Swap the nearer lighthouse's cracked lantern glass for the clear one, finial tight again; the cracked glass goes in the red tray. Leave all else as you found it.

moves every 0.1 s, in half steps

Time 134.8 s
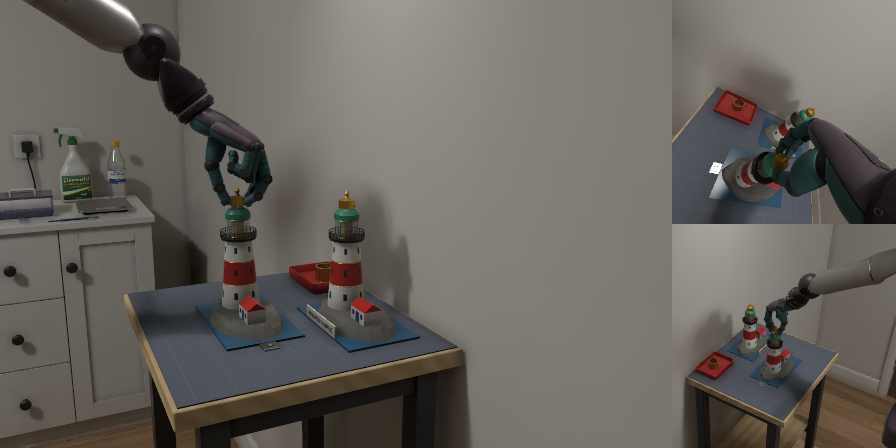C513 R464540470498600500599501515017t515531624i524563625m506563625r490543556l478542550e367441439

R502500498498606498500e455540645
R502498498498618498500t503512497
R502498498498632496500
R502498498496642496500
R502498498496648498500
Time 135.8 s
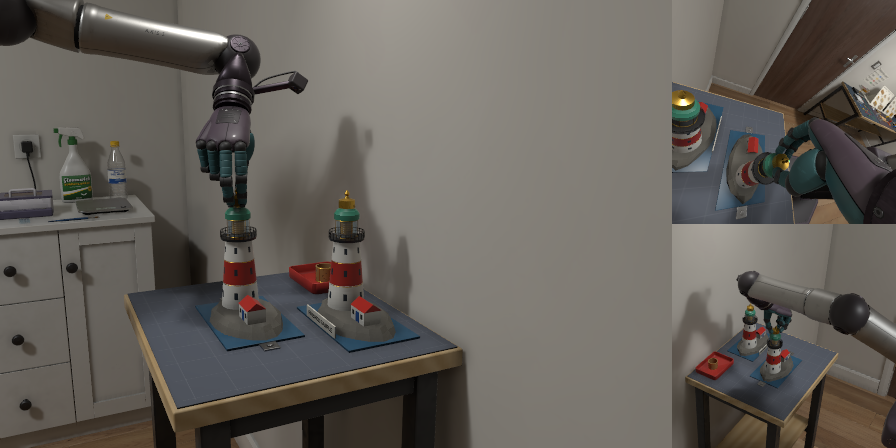C513 R464540470501600500491500400018t515531624i523563625m506564625r490543556l478542550e376472479

R498498496500566502500t501503500i500499500m500499500
R498498496500534502500t500498500i501500500m500500499
R498498496500492500500t500496500i500502500m500503500
R498500496500456500500t501495500i500504500m500504500
R498498498500414500500
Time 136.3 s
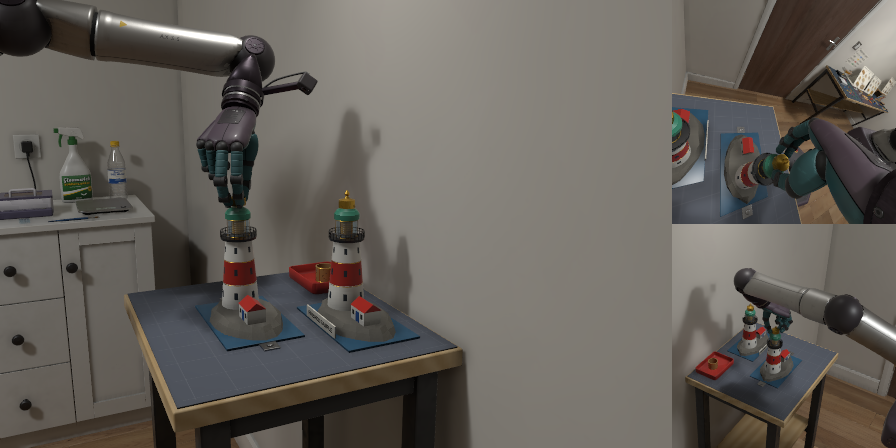C513 R464540470500600500484500401025t515526624i524566625m506568625r490543556l478542550e381476478

R498498498500384500500i500503500m500502500r500499501l500499501
R498498498500364500500i500502500m500501500r500499502l501497503
R496498498500354500500t500499500i500502500m500501500r500498506l500499504
R496498500500350500500r500499504l500499503
R496498500500350498500l500500506
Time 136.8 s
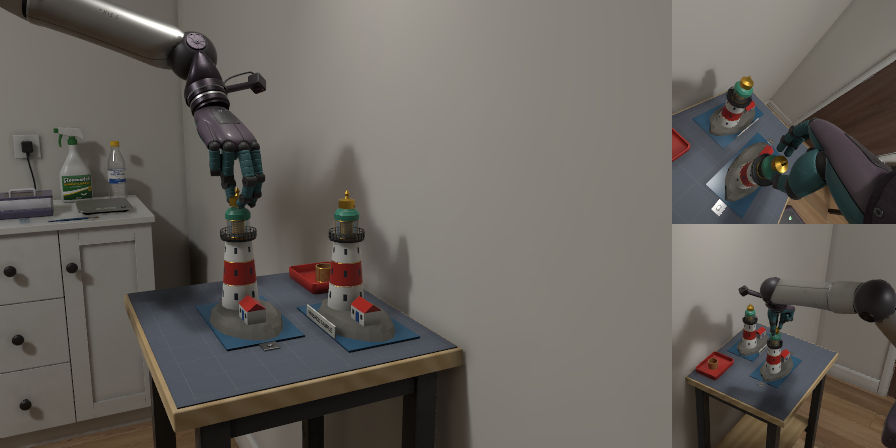C513 R464540470499600500569501428030t515525624i524569625m506569625r490541561l478540554e363458473

R496500500500354498500r500498503
R496500500500362498500r500498503
R496498500502376496500r500499503
R498494500502390496500r500500502l501500501
R498492500502402496500e539470369
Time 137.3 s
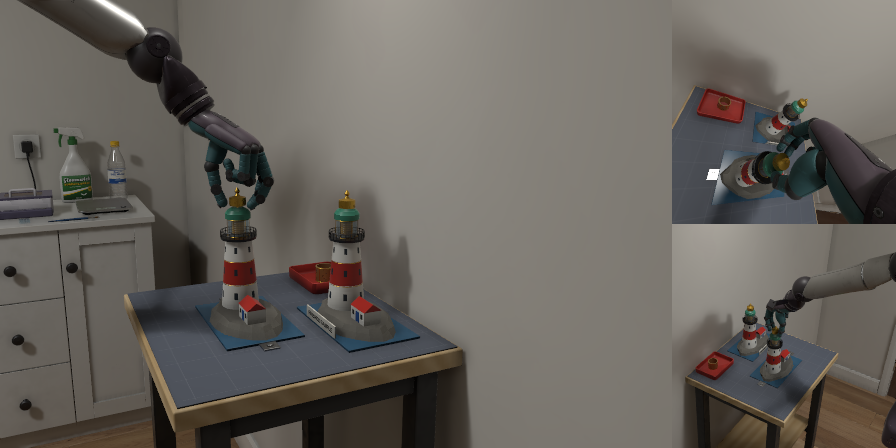C513 R464541470498600499600502508030t515524624i524569625m506569625r490539565l479539559e364442447

R500490498502408496500r500501501e543484381
R500492498502410498500r500501501e548496387
R500492498502410498500e556506387
R502494498504406498500e562516387
R500494498504392500500
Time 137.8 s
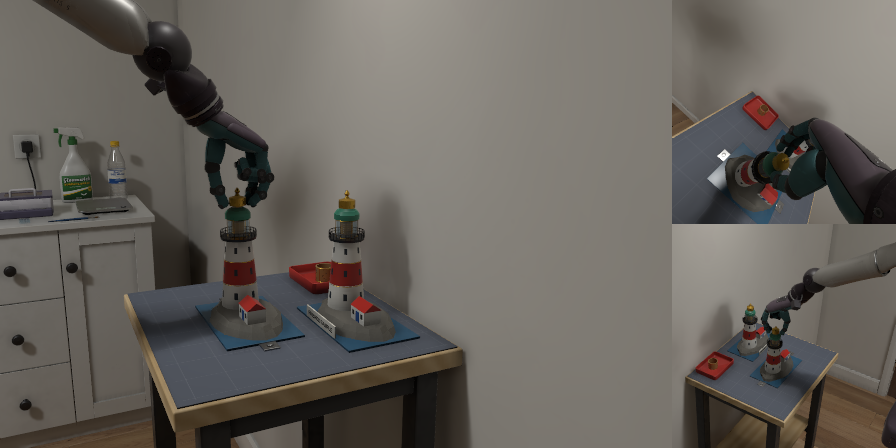C513 R463541470499600498576502565030t515524624i524569625m506569625r490540566l479539560e374441425

R502492498504374500500
R502492498506360500500
R502492498506352500500
R500494496506350502500
R500496496504350502500
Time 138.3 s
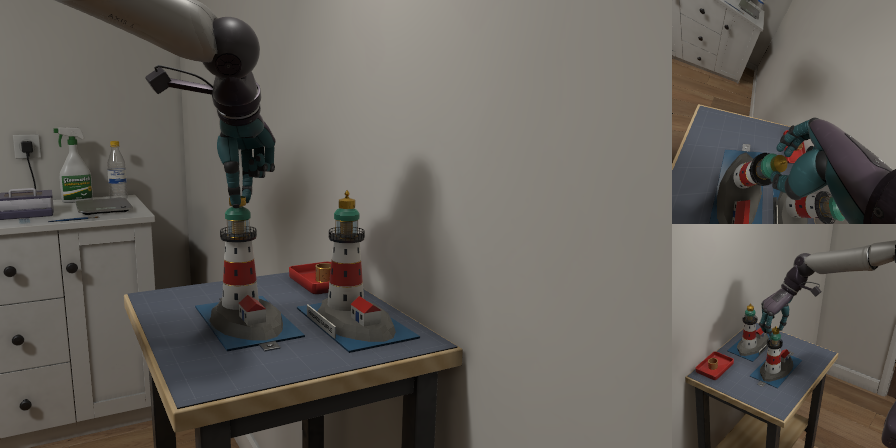C513 R464540470501600499491501600030t515524624i524569625m506569625r490540566l479539560e393454409

R500498494502350502500
R500498494502352502500t500504500i500496500m500495500
R498498494500362502500
R498500496500378502500i500496500
R496498498498416502500t500503500i500496500m500495500
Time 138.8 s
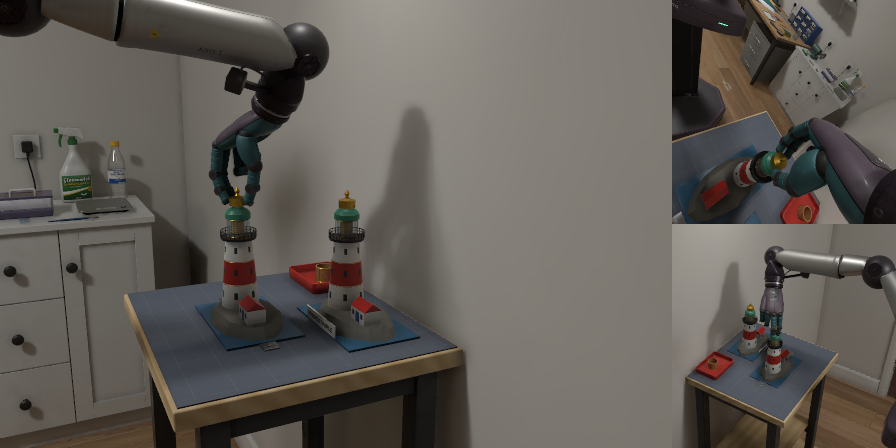C513 R464540470501600501414501551022t515528624i524566625m506565625r490540566l479539560e411474418

Rt500503500i500496500m500495500
R498498496498482502500t500503500i500501500m500495500
Rt500501500i499499500m500500499
Rt501506498i499497499m500498498r500500499l500500499
Rt501508498i499495499m500497498r500500497l500500497
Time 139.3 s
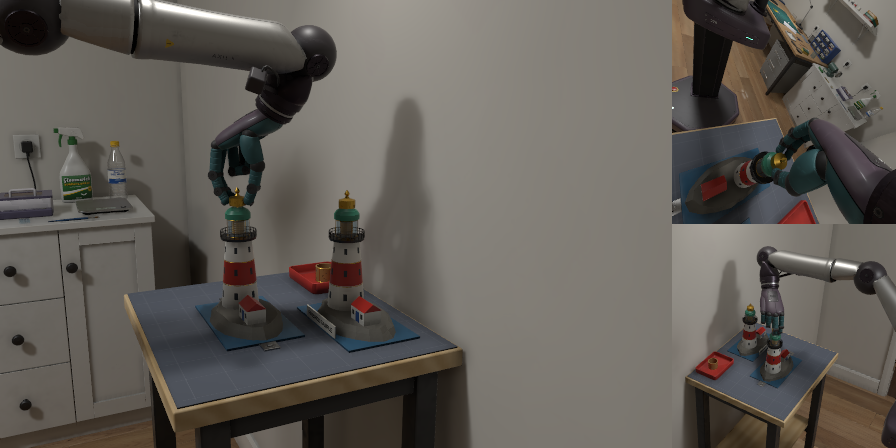C513 R464540470500600500408500539019t515530624i523565625m506562625r490540565l479539559e413479423

R498498496500518500500t500505499i500497499m500497499
R498498496500552500500t500506499i500496499m500497499r500500497
R498498496500588500500t500507498m500496499r500500497l501501498
R498498498500620500500t502508498i499495499l501501498
R498498498502638500500t503510497m500495498r500500497l501501498
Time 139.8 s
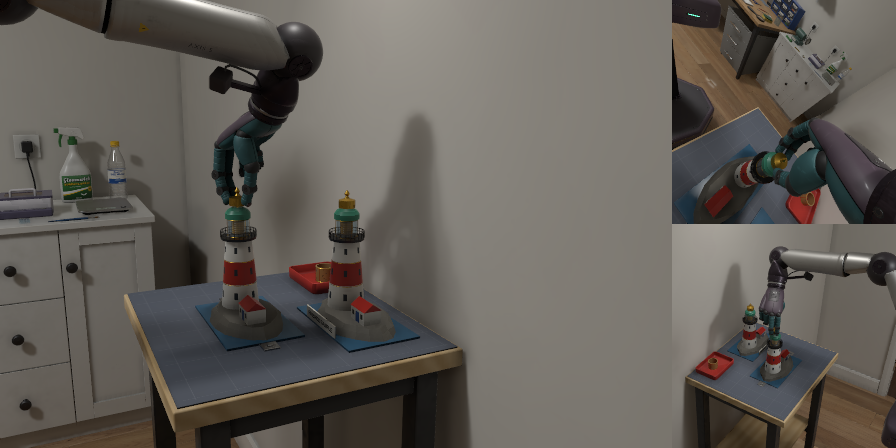C513 R464540470500600499435501576018t514530624i524564625m506562625r490540561l479540555e409472415

R498498498502646500500t503511497i499495498m500494497r500500497l500500498e405388446
R498498498502650500500m500495498l500500498
R496498498502652500500t502512497i499494498m500494498r500501498l500500498
R496498498502652498500i499494499l500501498
R496498498502652498500
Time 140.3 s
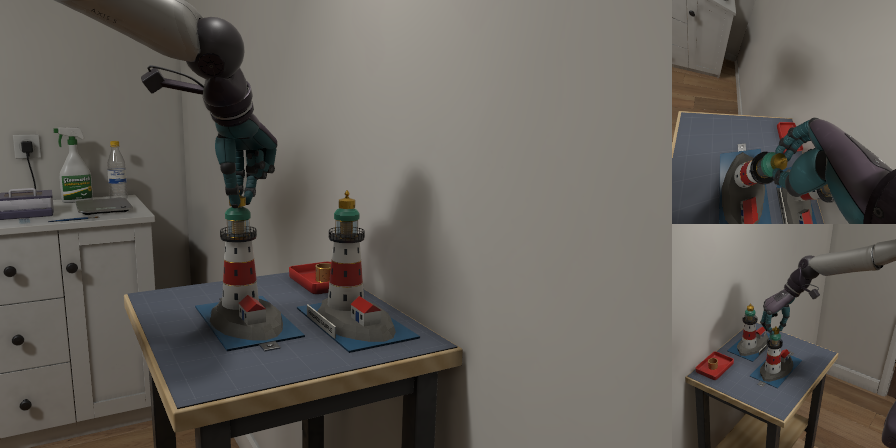C513 R464540470499600499531501595017t514530624i524563625m506561625r490541558l479541552e389450410

R496500498500642498500t503513496r499501499
R496498500502622498500
R498498500502606498500
R498498500502594498500t504512497r500501499l500501499
R498498502500590498500e438494615
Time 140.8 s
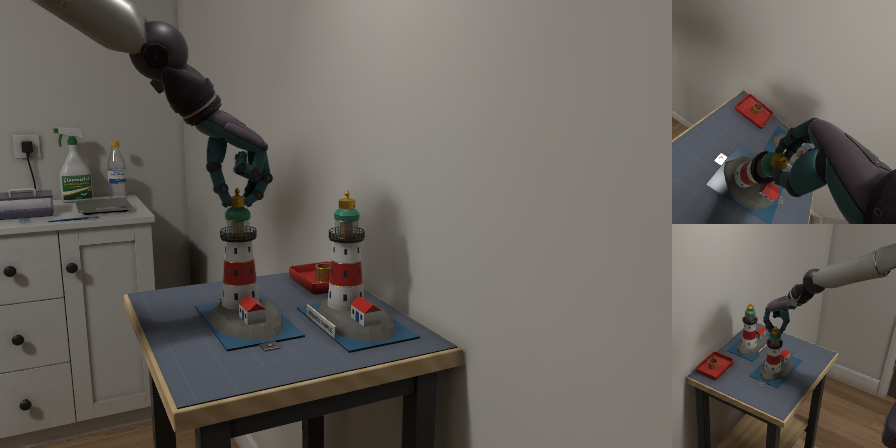C513 R464540469498600500590501544017t514530624i524563625m506561625r490542556l478542551e372441428

R498498502500588498500e444504615
R498498502500590498500e450514615
R498500502500598498500
R498498502498610498500
R500498502498624498500
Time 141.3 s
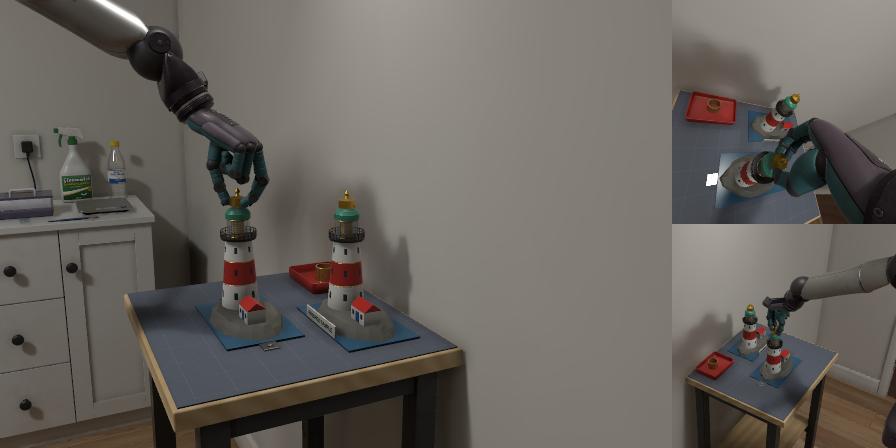C513 R464540469498600501598502480017t514530624i524563625m506561625r490542556l478542551e363443451

R500496502496636496500
R500496502496644496500
R500498502496648496500t505513497m500496499r500501500
R502498502498650498500
R502498502498650498500
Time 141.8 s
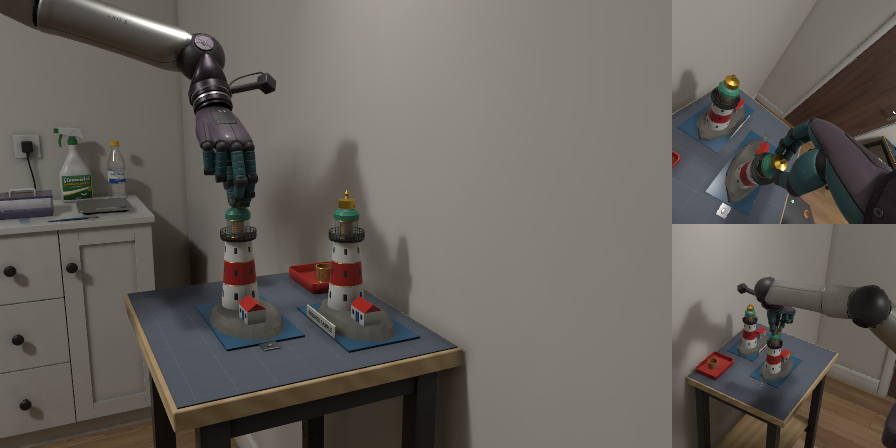C513 R464540470500600500537500407018t514529624i524562625m506561625r490543556l478542551e365462476

R502498502500640500500
R502500500500618500500
R500500500500588502500t503508498i500498499m500497498
R500500498500554502500t499500500i500499500m500498500
R500500498500516502500t499497500i500502500m500501500
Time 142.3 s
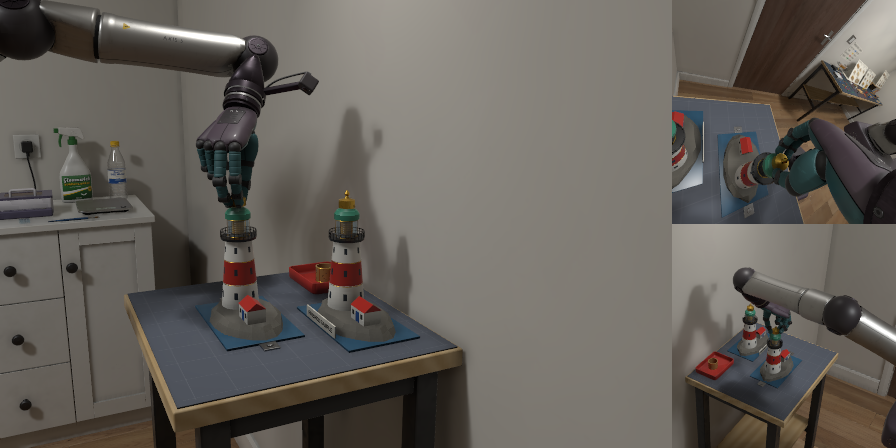C513 R464540470500600500471500404019t513529624i524563625m507563626r490543556l478542551e383478478

R500498498500478500500t500495500i500504500m500502500
R498500498502438500500t501493500i500507500m500507499r500499502l500499501
R498498500502400500500t501495500m500507499r500498503l500498503
R496498498500374500500t501498500r500497505l501498506
R496498498500358500500m500501500r500499506l500499503
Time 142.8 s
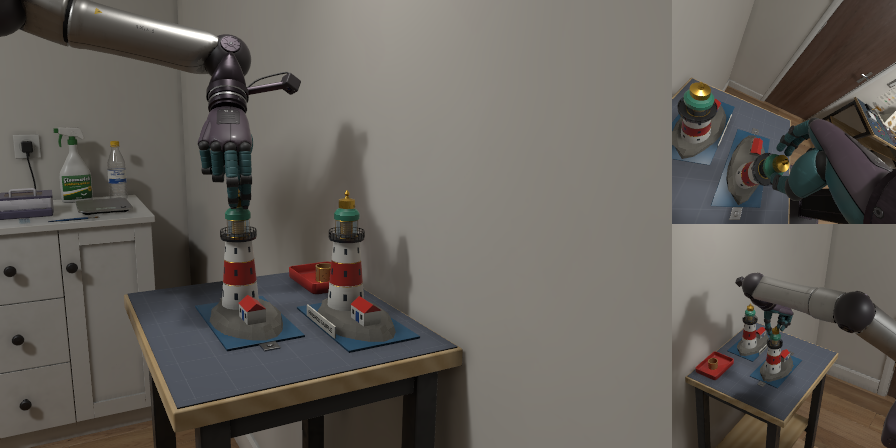C513 R464540470500600501523501403033t514523624i524570625m506571625r490540560l478540555e373469478

R496498498498352498500t501501500r500499505l500500502
R496498500500350498500r500500504l500500502
R496500500500352498500
R496500500500358498500r500500502
R496500500500366498500l500500502
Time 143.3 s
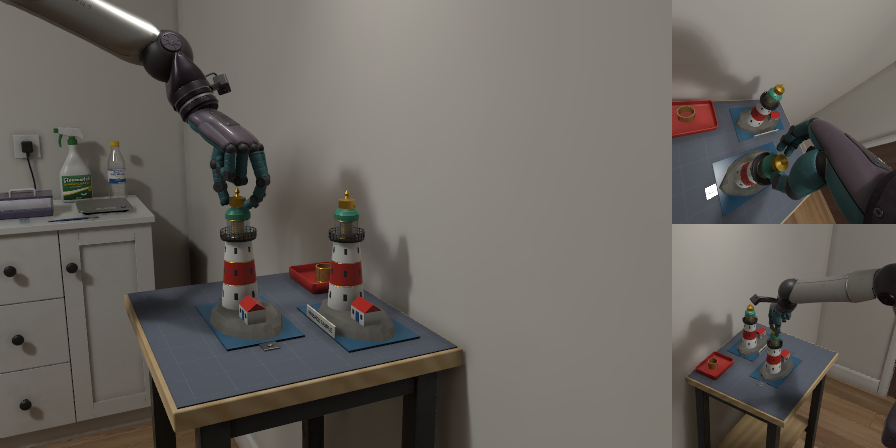C513 R464541470498600500594502467031t515524624i524570625m506570625r490540566l478540558e361449462

R496496500502380496500
R498492500502394496500
R498490498502406496500l501499501e543474371
R500492498502410496500e546488383
R500494498502410498500e550500389
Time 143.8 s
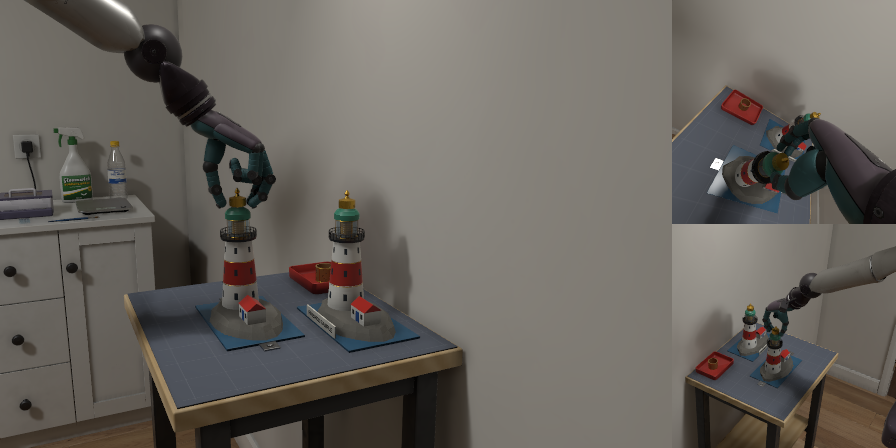C513 R463541470499600499593502536031t515524624i524570625m506570625r490540566l479539560e368440436

R500494498504410498500
R502494498504402500500
R500492500504384500500
R502492500504366500500
R502492498506356500500
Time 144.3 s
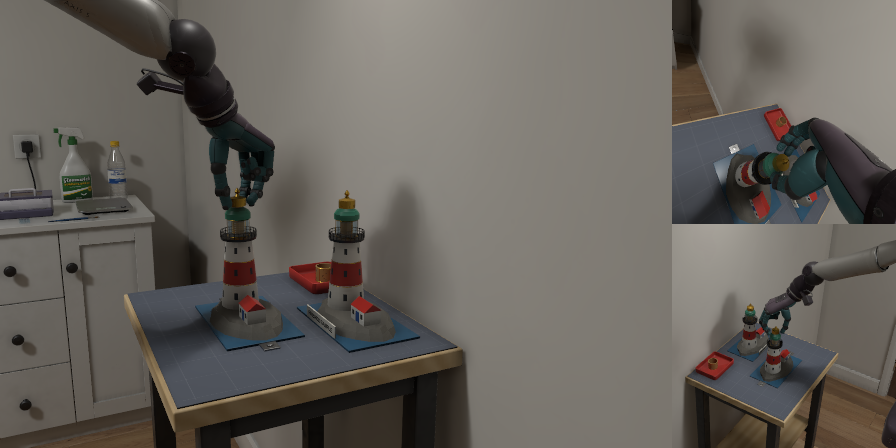C513 R464541470499600498543502590031t515524624i524570625m506570625r490540566l479539560e382445415

R502492496506352500500
R500494496506350500500
R500496496504350502500
R498498496502350502500
R498500496500356502500t500505500i500495500m500495500
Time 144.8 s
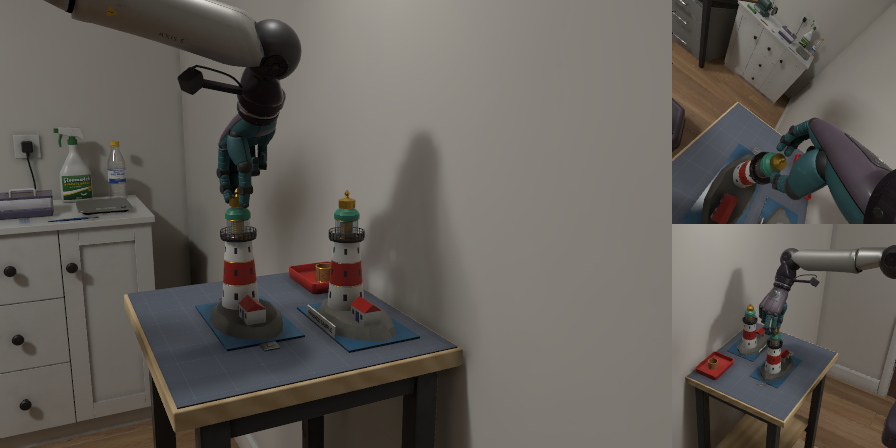C513 R464540470501600500445501583031t515524624i524570625m506570625r490540566l479539560e403465410

R498500496500366502500
R498500496498392502500i500495500m500495500
R498498496498430502500t500504500i500495500m500495500
Rt500504500i500499500m500495500
R498498496m500495500
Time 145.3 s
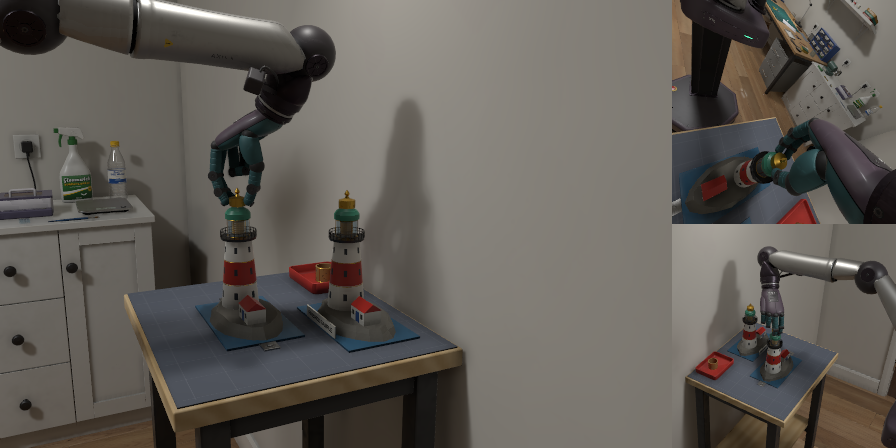C513 R464540470501600500408501540020t515529625i524565626m506563626r490540566l479539560e413479422

R498498496500496502500t500502499i499497499m500499499
Rt501506498i499494499m500497498r500500498l500500498
Rt501509497i499493498m500496497r500500497
R498498498500504500500t501508498i499494499m500496498l501500497
R498498498500532500500t501509497i499494498m500495498r500500497
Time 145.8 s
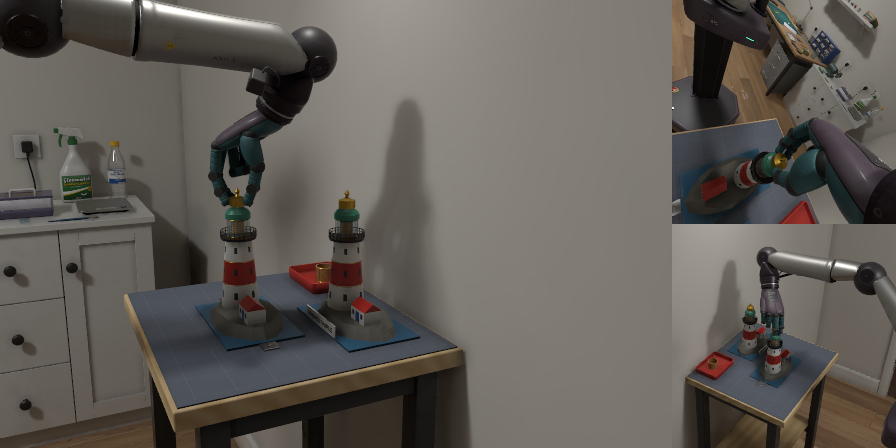C513 R464540470500600500408500540018t515530624i524564626m507563625r490540563l479539557e413480423

R498498498500566500500t501509498r500500497l501501497
R498498498500604500500e455424431
R498498498500628500500t501511497r500500497l500500498
R498498498500642500500i499494498r500500497l500500498
R498498498502648500500l500500498
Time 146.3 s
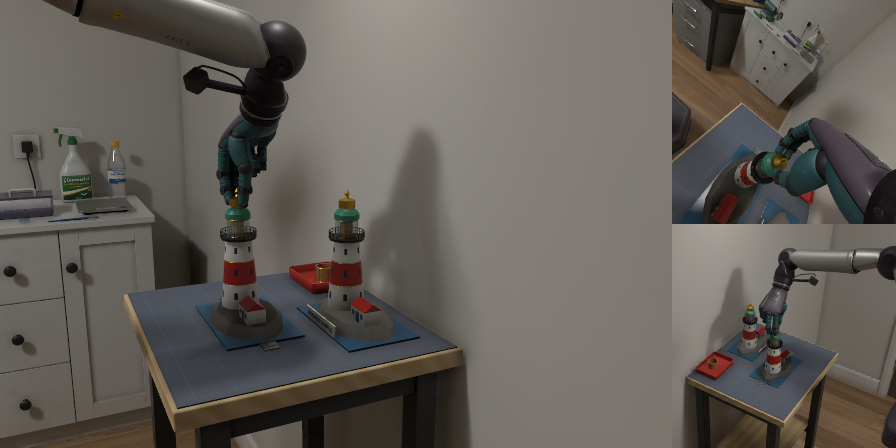C513 R464540470500600499459501591018t514530624i524563625m507562625r491540559l479540554e405466411

R498498498502650498500t502512497r500501498l500501498
R498498498502652498500
R498498498502652498500
R498500498500650498500t503512497i499495499r499501499l500501499
R498498498500634498500
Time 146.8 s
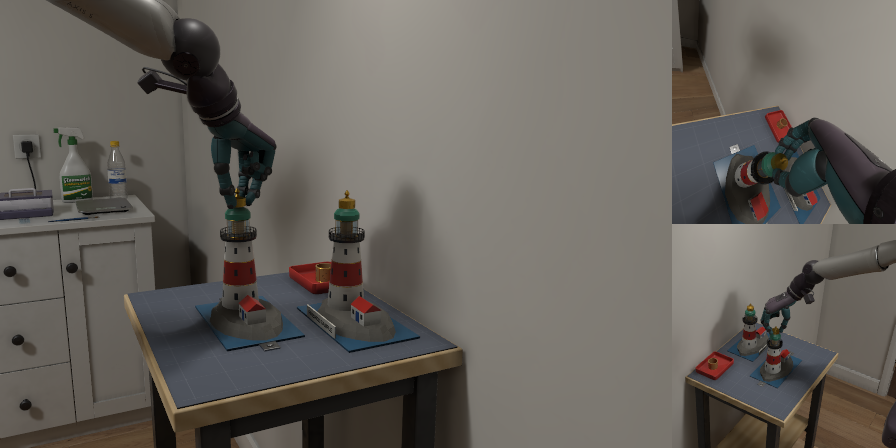C513 R464541470499600499557502582018t514530624i524563625m507562625r490541557l479541552e384446413

R498498500502614498500
R498498500502600496500r500501499
R498498500502592496500e436486609
R498498500500588498500e442496611
R498498502500588498500e448506613
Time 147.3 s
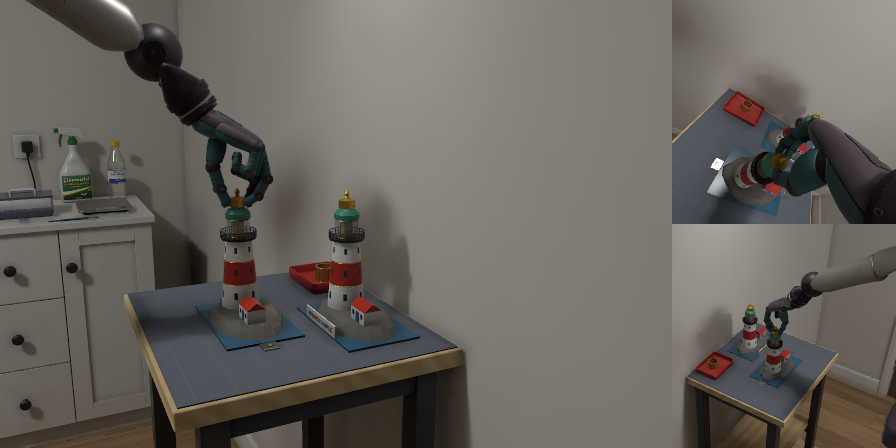C513 R464541469499600500596501529018t514530624i524563625m507562624r490542556l478541551e369440433

R498498502500590498500
R498500502498602498500
R500498500498616498500
R500498500496630498500
R500496500496640498500t504513497m499496499r500501499
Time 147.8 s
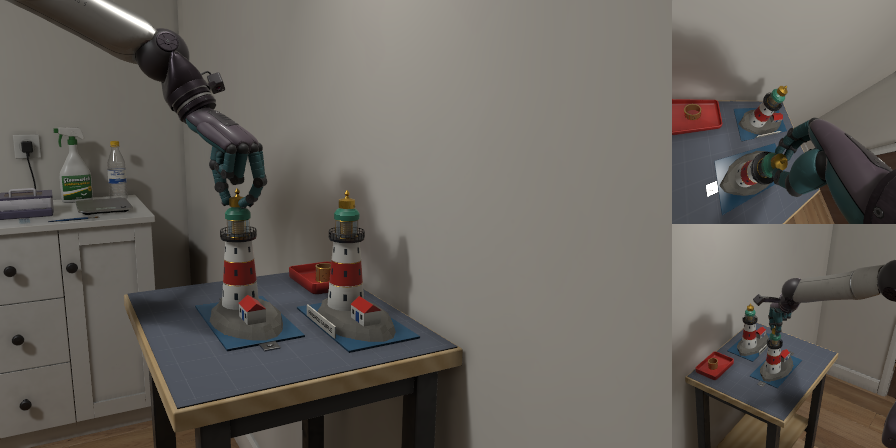C513 R464541469498600501589502455018t514529624i524563625m507562624r490542556l478541551e361447459

R500496502496646498500
R500498502496648498500
R500498502496650498500
R500498500498648500500
R500500500498632500500
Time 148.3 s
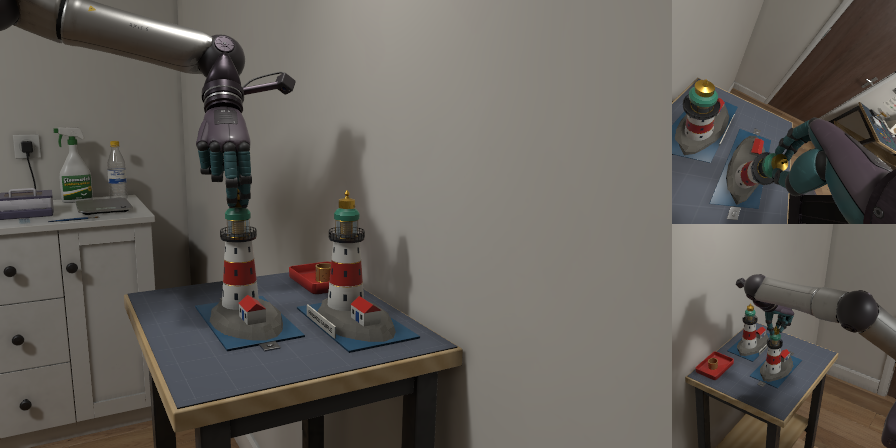C513 R464540470501600501510501400017t514530624i524562625m506562625r490543556l478541551e371468478

R500500498498608502500t504511497i499496499
R500500498498572502500t502504499i500498499m500498499
Rt500499500i500501500m500500499
R500498498500498500500t500497500i500503500m500502500
R500498498502462500500t501495500i500505500m500504500
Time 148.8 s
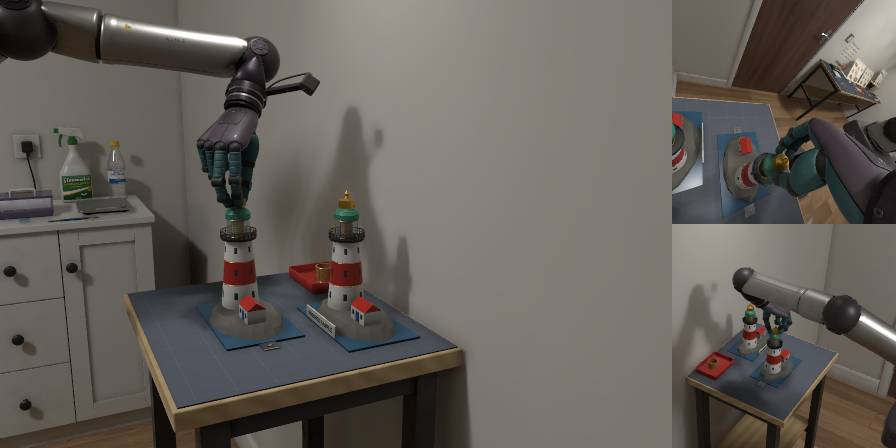C513 R464540470500600500474500403022t513528624i524564625m505564625r490543556l478541551e384478477

R498498498502422500500t501494500i500506500m500506500r500499504l500500502
R496498500500388500500t501496500m501506500l500499503
R496498498500366500500m501503500r500498507l501498506
R496498500498354500500t501500500
R496498498498352500500r500500504l500500503
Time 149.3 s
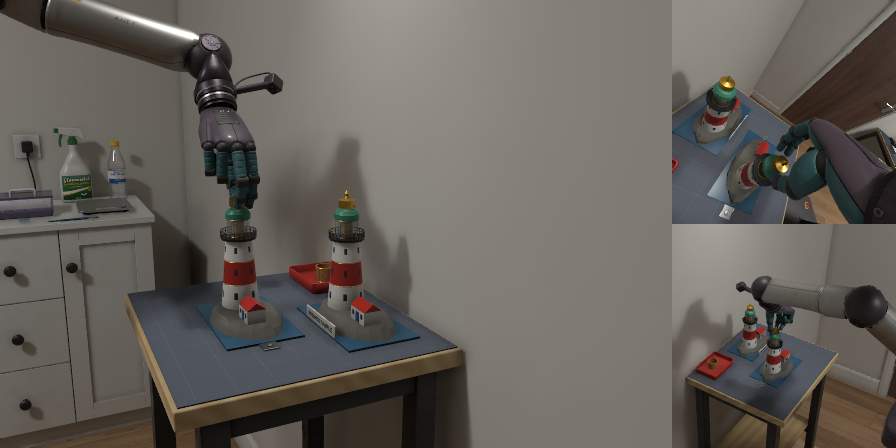C513 R464540470499600501550501413032t515523624i524570625m506570625r490541563l479539557e367463476

R496500500500350498500r500500502l500500502
R496500500500354498500r500500502l500500502
R496500500502360498500
R496498500500372498500r500500502
R496496500500388496500
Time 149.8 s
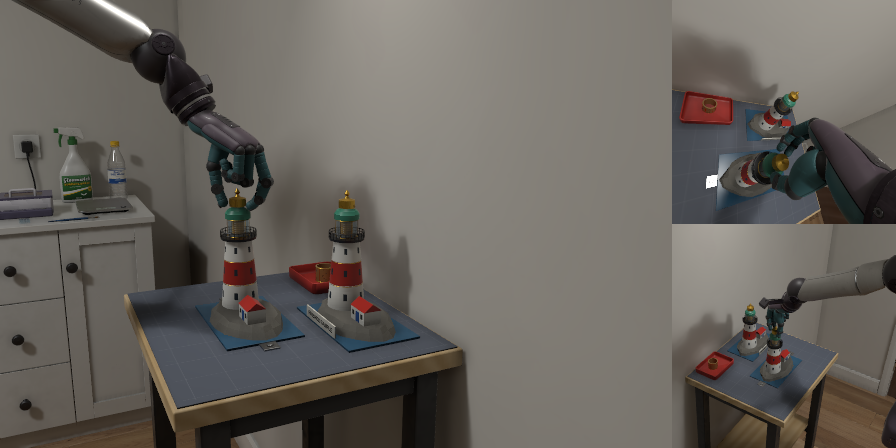C513 R464541470498600500600502490032t515523624i524570625m506570625r490541566l479540559e363445454

R498492500502400496500e539466365
R498492500502408496500e543480375
R500492498502410498500e549492383
R500494498502410498500e556504385
R502494498504408498500
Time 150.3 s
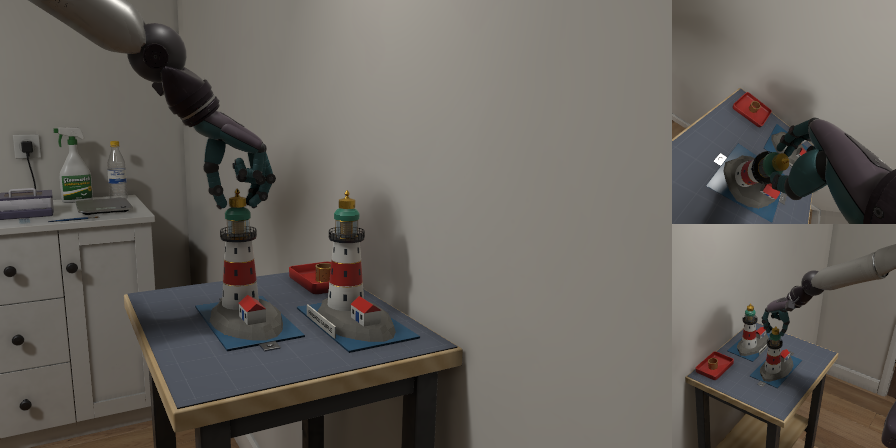C513 R464541470499600498586502551032t515523624i524570625m506570625r490541566l479540559e372440430

R500494498504394500500
R502492498504376500500
R502492498504360500500
R502492498506352500500e609584430
R500494496506350500500
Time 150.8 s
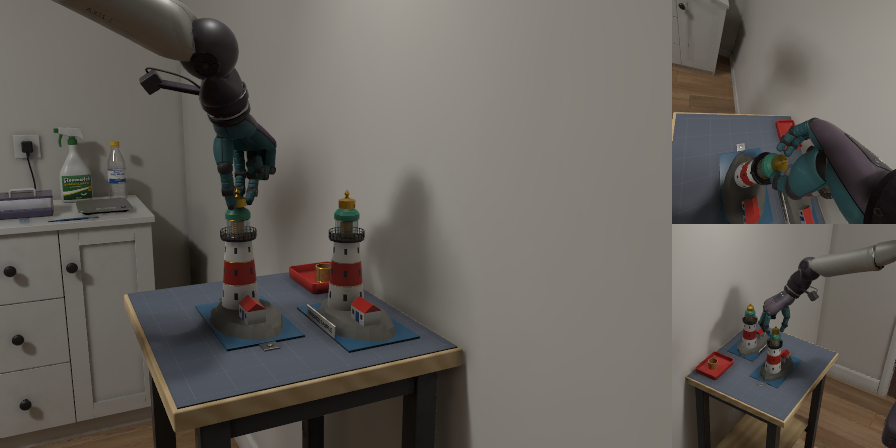C513 R464541470500600498515502599032t515523624i524570625m506570625r490541566l479540559e388450410

R500496496504350502500
R500498496502350502500
R500500496502352502500t500504500i500497500m500497500
R498500494500360502500t500505500i500496500m500495500
R498500496500372504500i500496500
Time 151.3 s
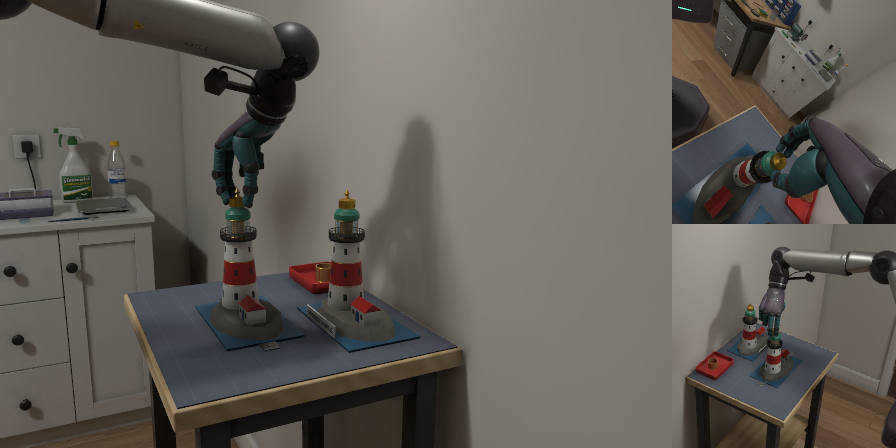C513 R464540470501600500425501566025t515527624i524567625m506566625r490541566l479540559e408470414

R496500496498406504500t500504500i500495500m500495500
Rt500504500i500495500m500495500
R496498496498476502500t500504500i499500500m500495500
Rt500500499i500499500m500499500
Rt500505499i499497499m500498499r500500499
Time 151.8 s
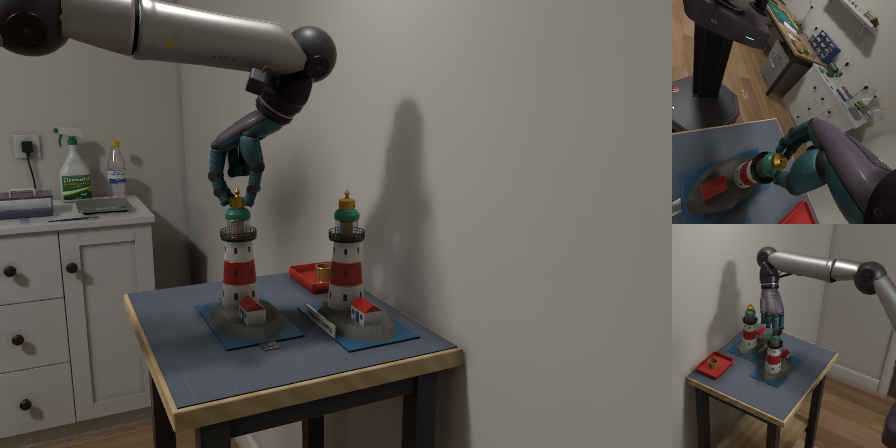C513 R464540470500600500408500539020t515529624i524565626m506563626r490541566l479540559e413479423

Rt501509497i499494498m500497498r500500497l500500498
R498498496500514500500
R498498496500546500500t501509498m500496499r500500497l501500497
R498498496500582500500t501510498i500495499m500496499r500500497
R498498498500614500500t501511497i500494499m500495498l501501498
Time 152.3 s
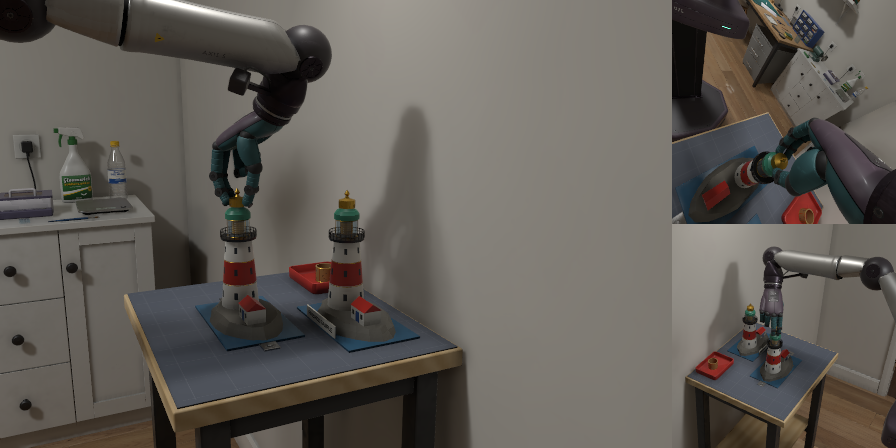C513 R464541470500600499421500561018t514530624i524564625m507563625r490541562l479540556e412476419

R498498498502634500500t502512497m499494498r500500497l500500498
R498498498502646500500i499493498m499493497l500500498
R498498498502650498500r500500497l500500498
R498498498502652498500t503513497m500495498l500501498
R498498498502652498500r499501497l500501498
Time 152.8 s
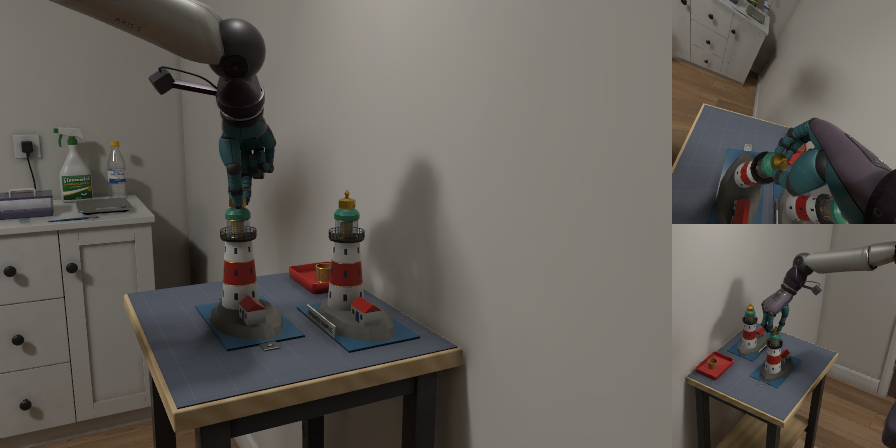C513 R464541470500600499507501600017t514530624i524562625m506561625r491541558l479541553e395456407

R498500498502652498500
R498500498500644498500
R498498500502628498500t504513496i498495499r500501499l500501499
R498498500502610498500
R498498500502598498500
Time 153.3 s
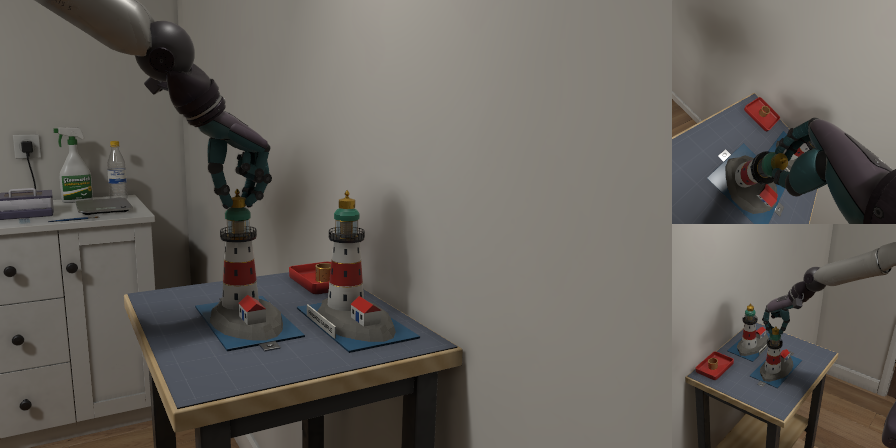C513 R464541470499600499578502562017t514530624i524562625m506561625r490542556l478542551e376442422

R498498500500592498500e437490617
R498498500500590498500e444502615
R498498500500590498500
R500500500500598498500
R500498500498610498500e455544647
